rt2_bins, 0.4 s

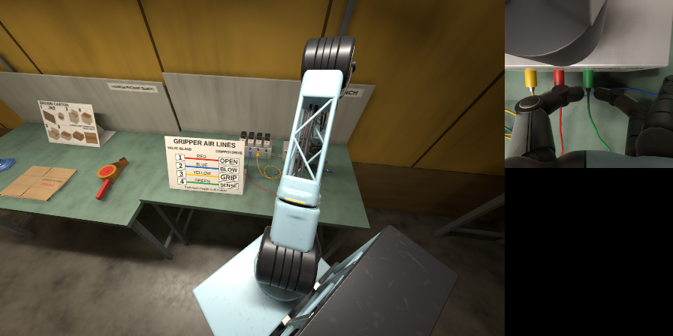R 421 -584 860, 31 -23 -92, -75 -65 -9, 15, tips 0 -20 157, 30 125 157, 0 18 160, -30 124 158. Base. Camera 1 154 1709, 52 -41 -75, -62 -78 0

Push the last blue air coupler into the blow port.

0 120 134 146 128 128 128 231 128 128 128 128 128 128 128 128 128 128 128 128 128 128 128
